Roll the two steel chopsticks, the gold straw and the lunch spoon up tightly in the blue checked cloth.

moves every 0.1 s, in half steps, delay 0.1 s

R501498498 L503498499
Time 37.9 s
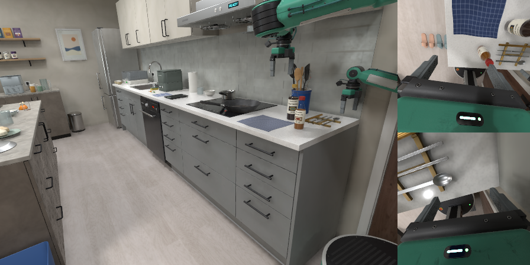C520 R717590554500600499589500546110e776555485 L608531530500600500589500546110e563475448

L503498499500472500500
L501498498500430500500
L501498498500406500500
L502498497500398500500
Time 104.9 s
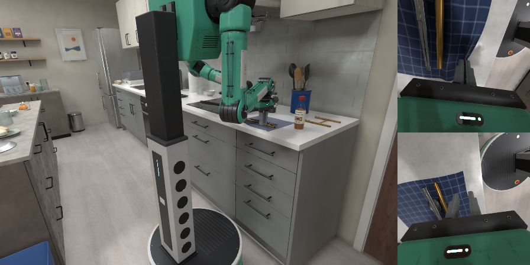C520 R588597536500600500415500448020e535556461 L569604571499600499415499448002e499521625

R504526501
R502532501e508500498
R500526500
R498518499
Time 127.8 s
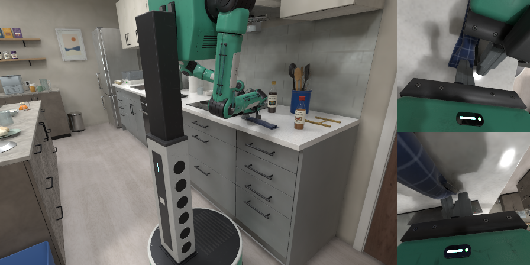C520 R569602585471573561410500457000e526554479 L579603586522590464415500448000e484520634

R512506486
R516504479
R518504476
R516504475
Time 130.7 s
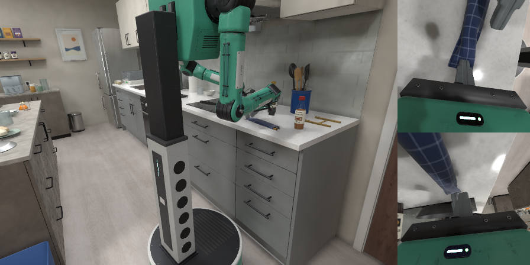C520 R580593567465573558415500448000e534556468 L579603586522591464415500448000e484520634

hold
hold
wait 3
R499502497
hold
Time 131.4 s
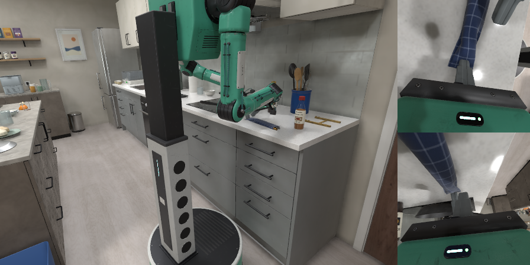C520 R580592566464573558415500448000e534556468 L579603586522590464415500448000e484520634

hold
hold
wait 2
R509498482495500497500
R521500464487500491500
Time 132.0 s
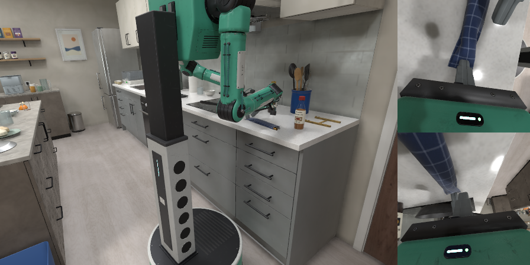C520 R581592565465575557415500448000e535556467 L579603586522590464415500448000e484520634

R535502442478500486500
R545502424472500481500
R550504413465500480500
R552504410464500479500e546494456
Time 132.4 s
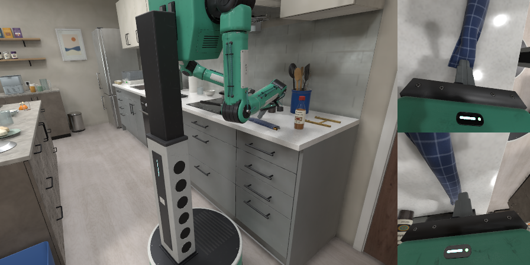C520 R590593550476588540415501448000e541556460 L579603586522590464415500448000e484520634

R553502411464500479500
R553502411464500479500
R553502411464500479500
R549504417467500481500
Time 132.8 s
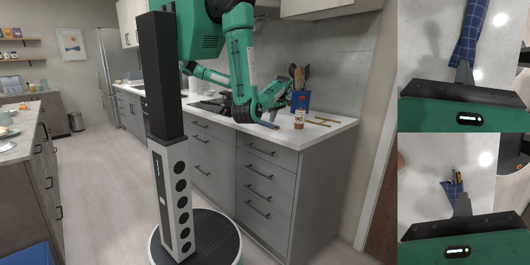C520 R601594532490598518415500448000e547554452 L579603586522591464415500448000e484520634

R539502437475500484500
R526500457482500488500
R513500477
R503500492
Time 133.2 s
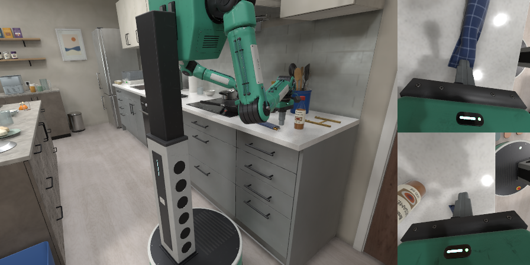C520 R609594520500600501415501447000e553553446 L579603586522591464415500448000e484520634

hold
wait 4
R497498501
hold
hold
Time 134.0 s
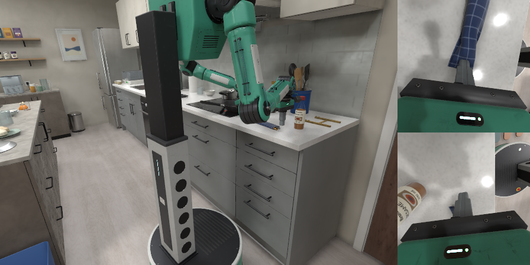C520 R609594520500600501415500447000e553552446 L579603586522591464415500448000e484520634

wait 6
R503514499500506500500e503500502
R507530497500514500500
R506538499500516500500
R503538502500514500500
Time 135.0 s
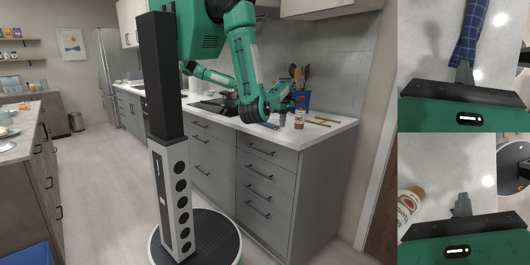C520 R610599520500600500412500453000e552553447 L579603586522591464415500448000e484520634

R498526511500510500500
R494512517
R489502521
R489498521
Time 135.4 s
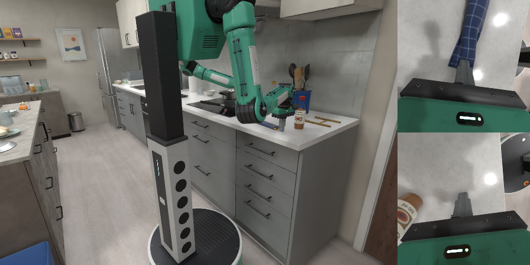C520 R609604522500600500409500458000e551554450 L579603586522591464415500448000e484520634

R487498523
R487500523
R489500521
R489498521
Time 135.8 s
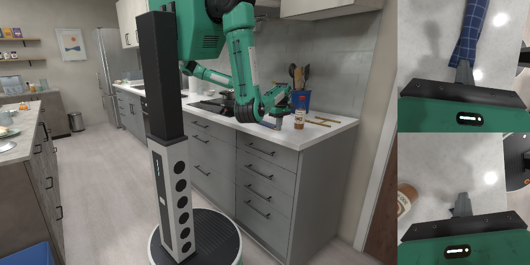C520 R607604528500600500409500458000e550554454 L579603586522591464415500448000e484520634

R491498518
R493498514
hold
hold
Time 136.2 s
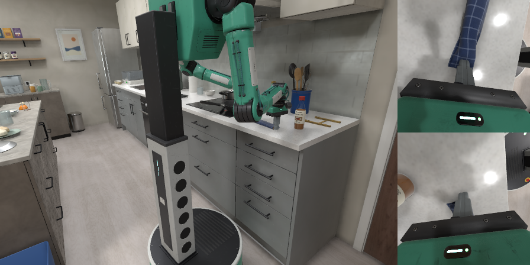C520 R605604531500600500409500458000e549555457 L579603586522591464415500448000e484520634

R500494493
R504486486500498500500e512498486
R507470478500492500500
R508456477500486500500
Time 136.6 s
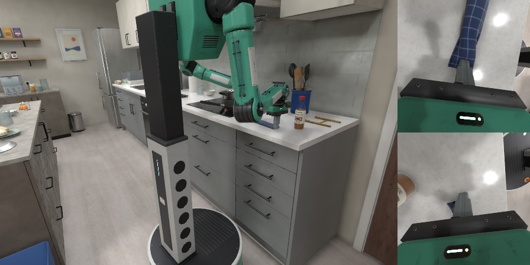C520 R605602530500600500409500458000e550554455 L579603586522590464415500448000e484520634

R506456480500484500500
R504464486500486500500
R500480493500492500500
R499492497
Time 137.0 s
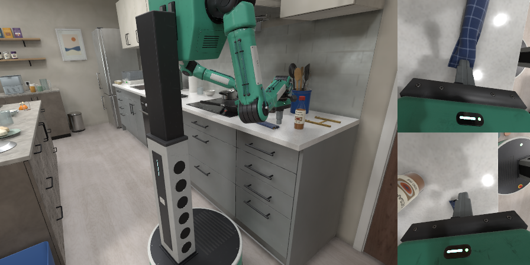C520 R607594526500600500414500448000e553553451 L579603586522591464415500448000e484520634

hold
hold
R496486499500500500530 L497494501502500501500
R491468496500500500540 L496478502503498502500
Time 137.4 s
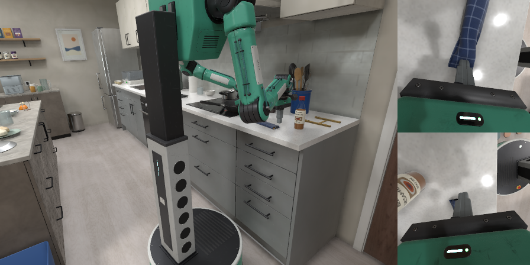C520 R607593526500600500415500447002e554553451 L579603586522591464415500448000e484520634

R479450489500500500540 L498452503505496503500
R467438481500500500532 L499430504505492503540
R455438473e490496482 L502412504503482499540e494466527
R449448472 L504404505499470497540e486468529
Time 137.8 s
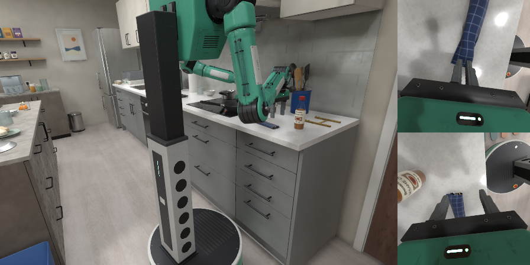C520 R601580522500600501415501447066e552553448 L579589587523592468419500442030e483514639

R458460477 L507396504497460498534
R471474486 L508396505495456497500
R484486492 L518398512494452494500
R495496497 L530406520495448492500
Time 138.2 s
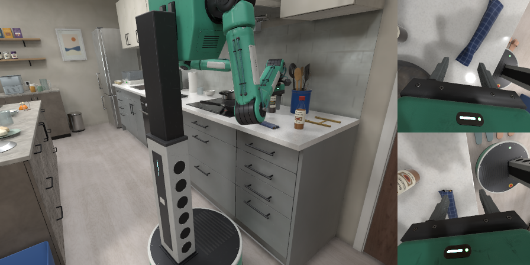C520 R594574519500600501415501447066e548553445 L582567589535590475442500418064e479509644

L546412528495444492500
L559424538497444491500
L570440546497446491500
L577456550498450492500
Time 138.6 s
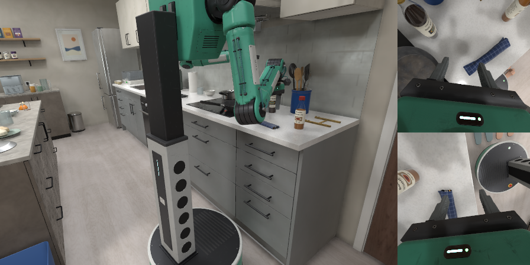C520 R594574519500600500415500447066e549553445 L592551596547587488476500403064e482508644

L583468556501452491500
L585474560501456491500e560494477
L583482559502460494500e563488477
L587486561502464494500
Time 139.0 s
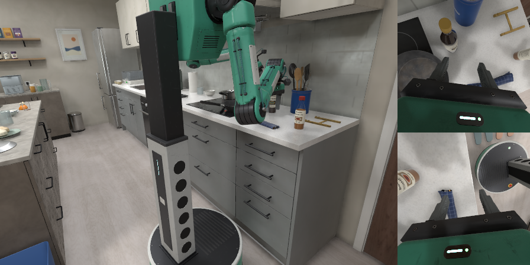C520 R594574519500600500415500447066e548553445 L613545611553585508515500401064e497507638

L586492558502468494500
L583494556503470492500
L563496543503476495500
L541496532502484497500
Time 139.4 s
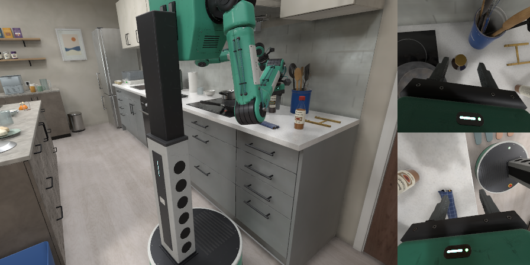C520 R594574519500600500415500447066e548553445 L630544623553583520536500407064e510505631

L518496516
L502498504
hold
hold
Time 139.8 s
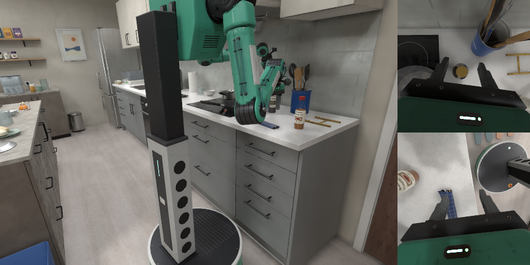C520 R594574518500600500415500447066e548553445 L633544625553582522539500408064e512504630

L497516501
L497532498500500500482
L495544497e501512491
L497546498
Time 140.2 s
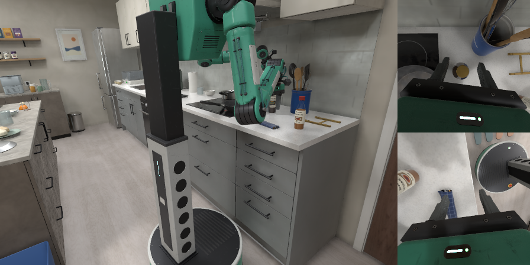C520 R594574519500600500415500447066e548553445 L633550625553582522539500408046e512506629

L496540499
L497526498
L498512499
hold
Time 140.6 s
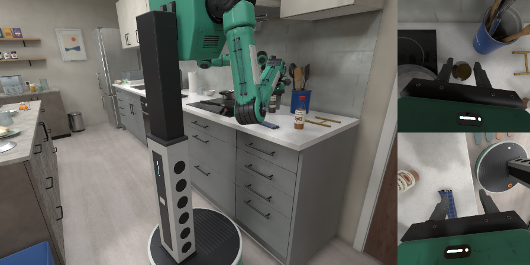C520 R594574519500600500415500447066e548553445 L633557625553582522539500408046e511508628

hold
L496498499500500500460
L496498499500500500460
L496498499500500500460
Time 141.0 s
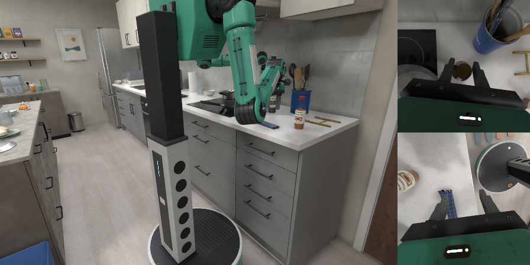C520 R594574519500600500415500447066e548553445 L633557625553582522538500408029e511509627

hold
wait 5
L496496499
hold
hold
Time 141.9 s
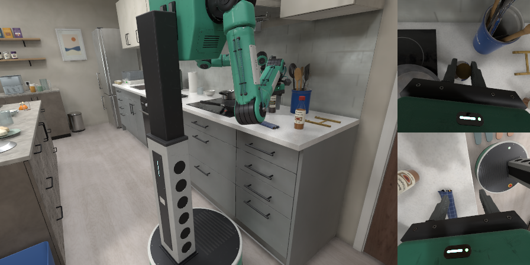C520 R594574519500600500415500447066e548553445 L633557625553582522538500408029e511509627

hold
L499494497
L504492491501500498500e506514483
L507486486502502497500e506534466
L505484484e504546453
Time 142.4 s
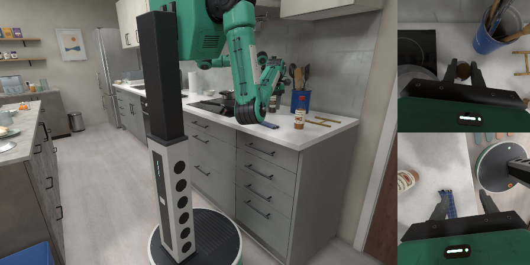C520 R594574519500600500415500447066e548553445 L633557624553582522538500408029e512510626

R497498498 L500488493e503550447
L492496502e499548447
L486500507499498502500e497540453
L486502507e500526467
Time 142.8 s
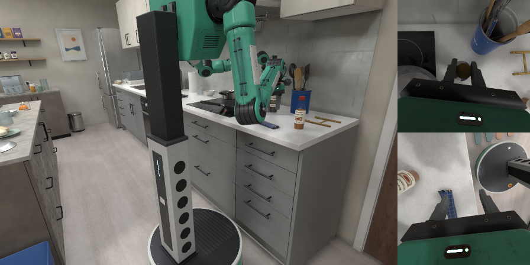C520 R594574518500600500415500447066e548553444 L633556624553582522538501408029e511522613

Le501512484
L496496499
hold
hold
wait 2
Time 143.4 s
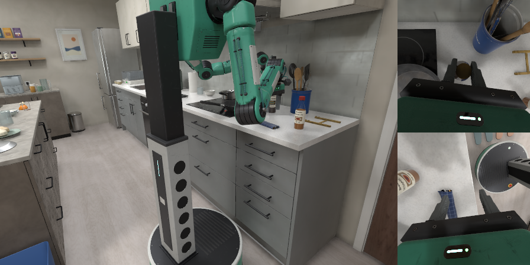C520 R594574518500600500415500447066e548553445 L632557624553582522539500408029e511524611

L497488498
L499480494
L502474482
L507472464
L513478444
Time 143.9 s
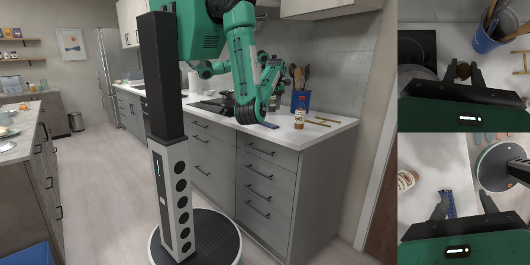C520 R594574519500600500415500447066e548553445 L633553622553582522539500408029e513524610

L517484430
L521490420
L521494416
L522496414
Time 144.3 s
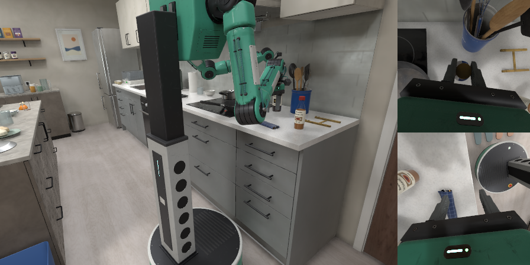C520 R594574518500600500415500447066e548553445 L637551609553582523539501408029e517524604

L521496416
L519496419
L518500425
L515504436e525488466
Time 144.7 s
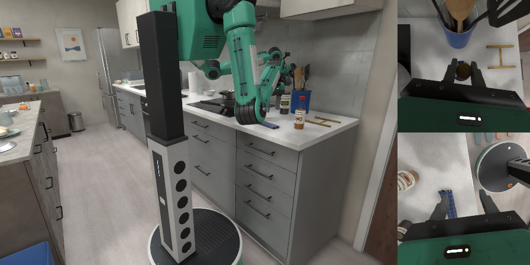C520 R594574518500600500415500447066e548553445 L644551589553582523539500408029e525523592

L511508447
L506510466
L501514479
L497510493
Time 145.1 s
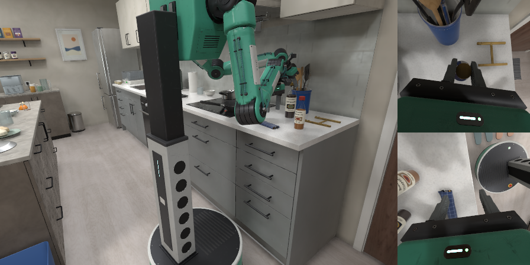C520 R594574518500600500415500447066e548553445 L647555579553582522539500408029e527522587

L496506499
hold
hold
L496498499500500500523
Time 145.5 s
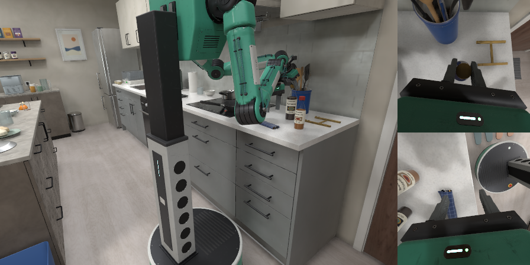C520 R594574518500600500415500447066e548553445 L647557578553582522539500408029e527522586

hold
hold
hold
L497498501500500500512
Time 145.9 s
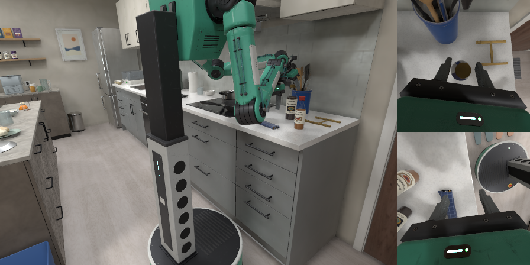C520 R594574518500600500415500447066e548553445 L647556578553582522539500408052e527522586

L494488501
L491474499
L485456497
L479444499
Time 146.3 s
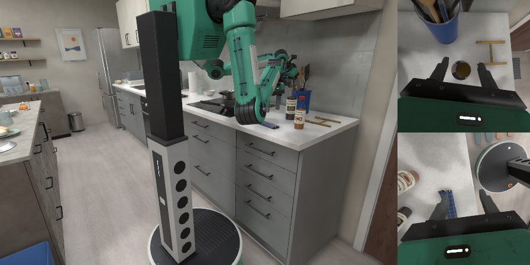C520 R594574518500600500415500447066e548553445 L646554578553582522539500408064e527522587

L466442504
L451446509500500500503
L436454518
L428462522e462520540
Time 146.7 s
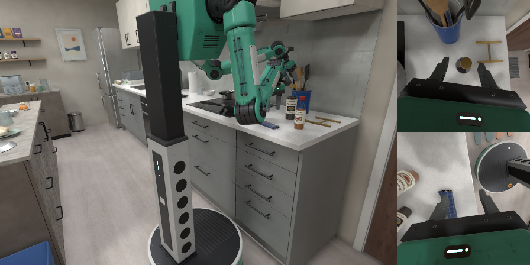C520 R594574518500600500415500447066e548553445 L640542579553582522539500408067e524524590

L439472520
L460482514
L480492506
hold
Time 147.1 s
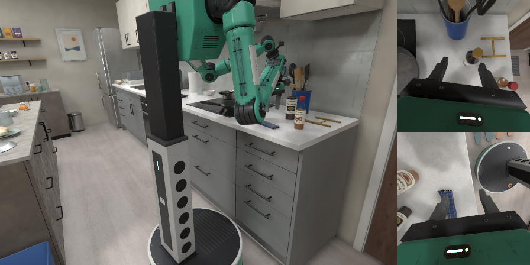C520 R594574519500600500415500447066e548553445 L628536583553582522539500408067e517528597

hold
hold
hold
hold
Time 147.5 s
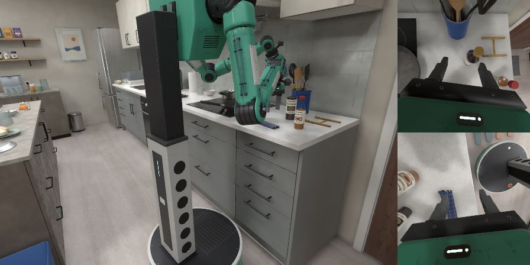C520 R594574518500600500415500447066e548553445 L627536583553582522539500408067e517528597

hold
hold
hold
hold
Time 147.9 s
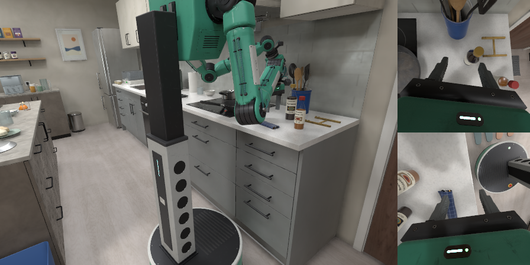C520 R594574518500600500415500447066e548553445 L627536583553582522539500408067e517528597

hold
hold
hold
hold
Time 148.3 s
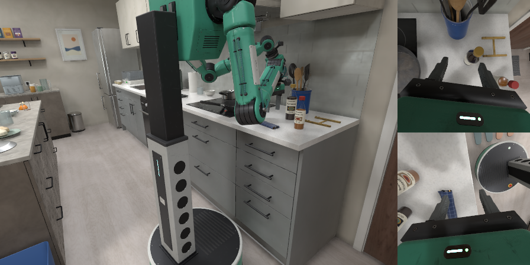C520 R594574518500600500415500447066e548553445 L627536583553582522539500408067e517528597

done
